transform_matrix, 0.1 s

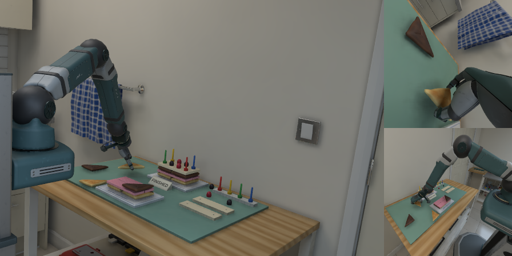R 665 274 55, 37 -25 -89, 56 83 1, 34, tips 15 13 125, 15 81 126, 6 43 71. Base. Camera -469 -996 572, 76 63 -19, 65 -75 10
matrix: -0.737 0.562 0.375 0.665 0.504 0.827 -0.248 0.274 -0.449 0.007 -0.893 0.055; gripper: 0.034; thumb: 0.015 0.013 0.125; index: 0.015 0.081 0.126; middle: 0.006 0.043 0.071
base: 0.000 0.000 0.000

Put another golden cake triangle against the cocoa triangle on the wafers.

matrix: -0.716 0.595 0.364 0.638 0.532 0.804 -0.266 0.231 -0.451 0.003 -0.892 0.067; gripper: 0.032; thumb: 0.015 0.014 0.125; index: 0.015 0.079 0.126; middle: 0.006 0.043 0.072
